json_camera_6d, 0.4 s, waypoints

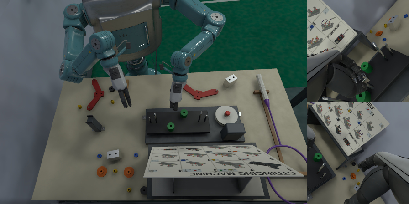R -118 -39 776, 9 47 88, 29 83 -47, 96, tips 15 -12 123, 21 106 124, 4 106 125. L 101 9 892, 8 47 88, 14 -88 46, 11, tips 15 -33 124, 23 -59 125, 6 -59 125. Base. Camera 972, -9 -47 -88
{"right": {"position": [-0.118, -0.039, 0.776], "rotation": [0.953, -0.295, 0.063, 0.289, 0.833, -0.472], "gripper": 0.096, "thumb": [0.015, -0.012, 0.123], "index": [0.021, 0.106, 0.124], "middle": [0.004, 0.106, 0.125]}, "left": {"position": [0.101, 0.009, 0.892], "rotation": [-0.987, -0.086, 0.133, 0.138, -0.879, 0.456], "gripper": 0.011, "thumb": [0.015, -0.033, 0.124], "index": [0.023, -0.059, 0.125], "middle": [0.006, -0.059, 0.125]}, "base": [0.000, 0.000, 0.000]}

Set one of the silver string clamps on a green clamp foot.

{"right": {"position": [-0.118, -0.039, 0.776], "rotation": [0.953, -0.295, 0.063, 0.289, 0.833, -0.473], "gripper": 0.096, "thumb": [0.015, -0.012, 0.123], "index": [0.021, 0.106, 0.124], "middle": [0.004, 0.106, 0.125]}, "left": {"position": [0.148, 0.017, 0.873], "rotation": [-0.997, 0.042, 0.071, -0.003, -0.880, 0.475], "gripper": 0.000, "thumb": [0.018, -0.052, 0.117], "index": [0.022, -0.048, 0.122], "middle": [0.006, -0.051, 0.121]}, "base": [0.000, 0.001, 0.000]}
